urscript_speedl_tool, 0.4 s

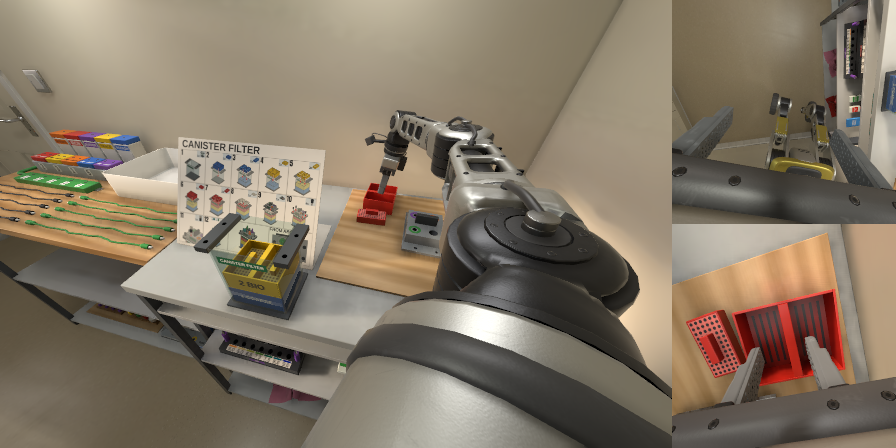R 160 369 684, -14 99 7, 32 -2 95, 48. L -365 89 -42, 0 100 0, 59 0 81, 110. Base. Head -54 38. Camera 455, 0 61 79, 100 0 0

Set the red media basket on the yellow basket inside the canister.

speedl(in_tool([-0.005, -0.002, 0.051, 0.00, 0.00, 0.00]), a=5) # right
rq_move(144) # right
speedl(in_tool([0.000, 0.000, 0.000, 0.00, 0.00, 0.00]), a=5) # left
rq_move(0) # left
set_base([0.000, 0.000, 0.000])
set_head([0.00, 0.00])
